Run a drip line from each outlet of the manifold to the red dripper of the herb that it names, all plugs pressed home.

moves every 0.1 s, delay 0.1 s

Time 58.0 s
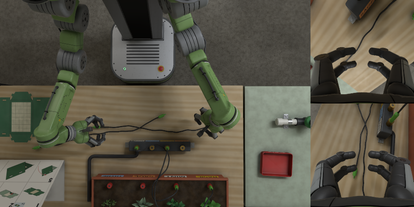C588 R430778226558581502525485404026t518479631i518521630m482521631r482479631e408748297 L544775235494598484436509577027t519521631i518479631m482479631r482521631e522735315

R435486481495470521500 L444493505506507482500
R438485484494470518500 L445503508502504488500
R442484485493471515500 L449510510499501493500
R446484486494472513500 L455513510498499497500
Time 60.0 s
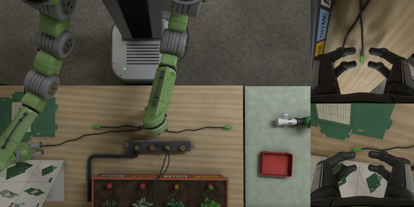C588 R356776205500600500598500521026t518479631i518521630m482521631r482479631e387730274 L493787240500600500456500590027t519521631i518479631m482479631r482521631e509738314

hold
hold
R503498501 L502500501
hold
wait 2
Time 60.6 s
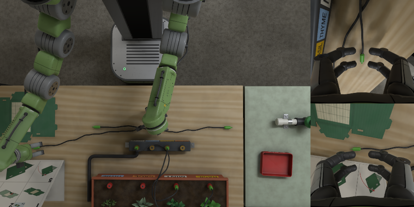C588 R357776205500600500598500521026t518479631i518521630m482521631r482479631e388730274 L493787240501600500456500590027t519521631i518479631m482479631r482521631e509738314

R501506501
R501514501
R501520500
R501523500500499500500
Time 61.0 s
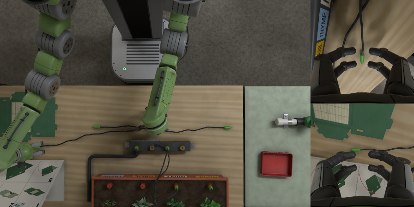C588 R357780205500600500598500521026t518479631i518521630m482521631r482479631e388732275 L493787240501600500456500590027t519521631i518479631m482479631r482521631e509738314

R501525500
R501524500
R501521501
R501517502
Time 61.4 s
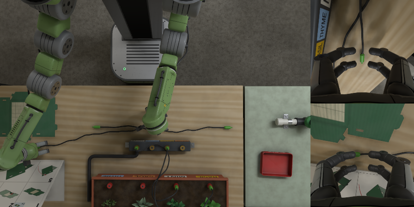C588 R357791205500600500598500522026t518479631i518521630m482521631r482479631e388735275 L493787240501600500456500590027t519521631i518479631m482479631r482521631e509738314

R501512501
R501507502
R500503505
R499500509
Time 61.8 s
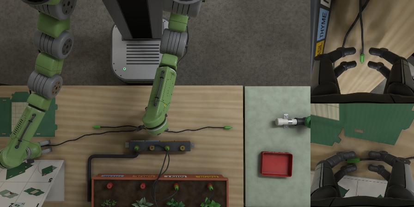C588 R357796205500600500598500522026t518479631i518521630m482521631r482479631e388736276 L493787240501600500456500590027t519521631i518479631m482479631r482521631e509738314

R498498514
R498498517
R498499515
R499498511
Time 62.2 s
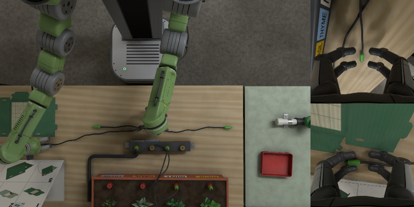C588 R356796210500600500598500522026t518479631i518521630m482521631r482479631e389741281 L493787240501600500456500590027t519521631i518479631m482479631r482521631e509738314

R500492506500501500500
R500486503500504500500
R500479502500511500500
R500478504500519500500
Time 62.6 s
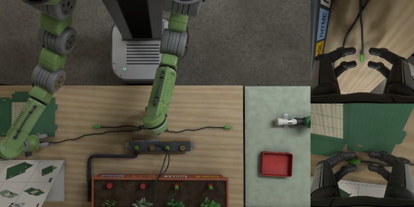C588 R355792212500600499598500517026t518479631i518521630m482521631r482479631e389740282 L493787240501600500456500590027t519521631i518479631m482479631r482521631e509738314

R500482505500528500500 L501499501
R500488504500535500500
R501494503501538499500
R501497502501538499500
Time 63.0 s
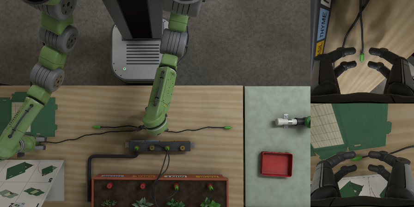C588 R355786214499600500597500474026t518479631i518521630m482521631r482479631e389738282 L493787240501600500456500590027t519521631i518479631m482479631r482521631e509738314

R502498500500538500500
R503499499500538500500
R503500498500537500500
R503501498500535500500
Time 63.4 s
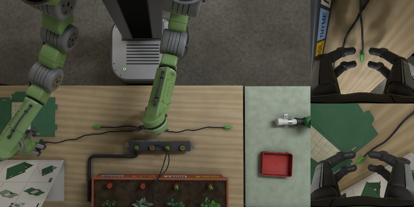C588 R355786213500600500568500427026t518479631i518521630m482521631r482479631e389735282 L493787240501600500456500590027t519521631i518479631m482479631r482521631e509738314

R503501497500531500500
R502500498500527501500
R502500498500521501500
R502501499500515500500
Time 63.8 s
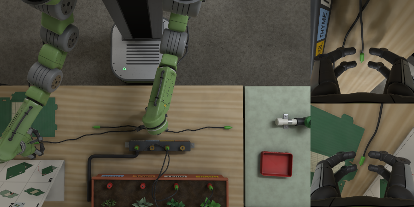C588 R356787212500600501531501405026t518479631i518521630m482521631r482479631e389734281 L493787240501600500456500590027t519521631i518479631m482479631r482521631e509738314

R501499499499508500500
hold
hold
R501501501500503500500 L501502501
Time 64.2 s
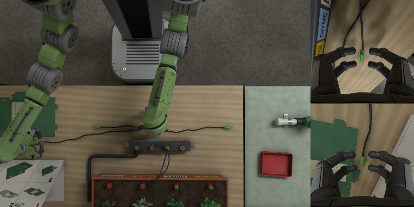C588 R356787211500600500521500402026t518479631i518521630m482521631r482479631e389733281 L493787240501600500456500590027t519521631i518479631m482479631r482521631e509738314

R501503500500507500500 L501504501
R501507498500511500500 L501508501500501500500
R501510497500512500500 L501511501500502500500
R501514499500509500500 L501514501
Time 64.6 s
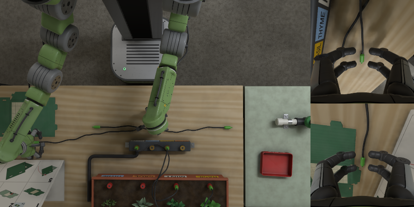C588 R356789211500600500510500400026t518479631i518521630m482521631r482479631e389733280 L493790240501600501457500590027t519521631i518479631m482479631r482521631e509739314

R501515500 L501515501
R500512501 L501513501
R501508501t500503500i500497500m500497500r500503500 L501509501t500497500i500503500m500503500r500497500
R501504502t500505500i500495500m500495500r500505500 L501505501t500495500i500505500m500506500r500494500
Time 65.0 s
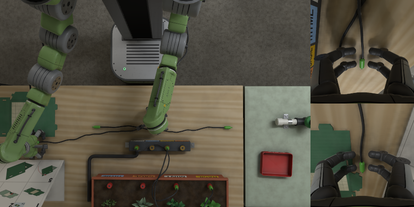C588 R356795210500600500504500400026t518479631i518521630m482521631r482479631e389735280 L493795240501600501458500591027t519521631i518479631m482479631r482521631e509742315

R501502502r500505500 L501503502i500505500
R501501501t500503500i500495500m500495500r500505500 Lt500497500i500505500m500506500r500494500
Rt500503500i500495500m500495500r500505500 L501501501t500497500i500506500m500506500r500494500
R501500501i500495500m500495500r500505500 Lm500506500r500494500
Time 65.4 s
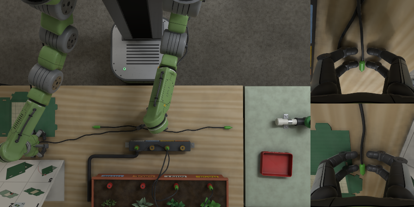C588 R356797210500600500504500400015t518484631i518515630m482516630r482484631e389735280 L493797240501600500458500591016t519516631i518484631m482485631r482515631e510742315

Rt500503500i500495500m500495500r500505500 Lt500497500i500505500m500501500r500499500
Rt500503500i500495500m500501500r500500499 L500501501t500496500i500505500m500500499r500500499
Rt500504500i500495500m500501500 Lt500496500i500505500
Rt500504500i500495500r500499500 Lt500496500i500505500
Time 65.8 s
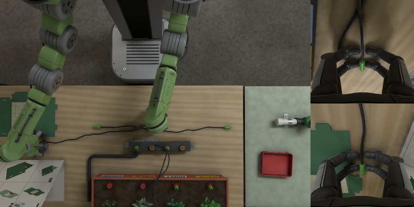C588 R356797210500600500504500400007t518487631i518510630m482513631r482487631e389735280 L493797240501600500458500591008t519513631i518489631m482487631r482514631e509742315

Rt500504500i500495500 Lt500496500i500505500
Rt500504500i500495500 Lt500496500i500506500
Rt500505500i500494500 Lt500495500
Rt500503498i500495497m500495498r500505498 Lt500497497i500506496m500506497r500494497
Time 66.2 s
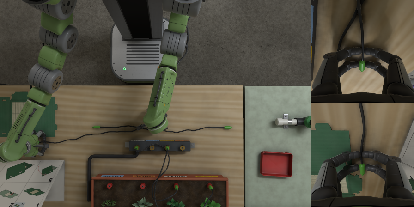C588 R356796210500600500504500400001t518490631i518507631m482515631r482485631e389735280 L493796240500600500458500591002t519510632i518492632m482486631r482514631e509742315

Rt500510493i500484489m500484491r500516491 Lt500490492i500516488m500516491r500484491
Rt500516487i500475480m500475483r500525483 Lt500484487i500525479m500525483r500475483
Rt500518485i500473477m500474481r500526480 Lt500482486i500527478m500526481r500474481
Rt500518486i500474478r500526481
